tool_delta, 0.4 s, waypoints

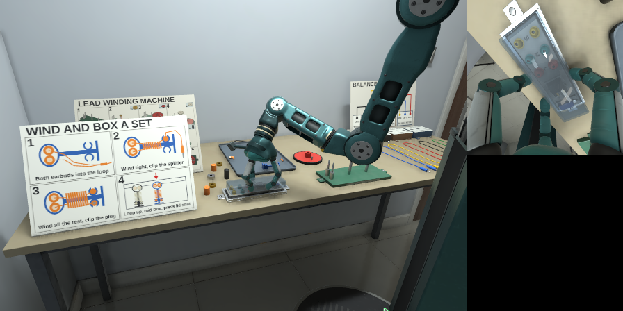R 84 428 753, -1 100 -4, 70 4 71, 61, tips 0 -33 150, 45 26 152, -27 15 149. Base. Camera 468, 0 40 92, 100 -1 0

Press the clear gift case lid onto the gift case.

R502490501500500500484t500507498i469482492m511494496 B500500500
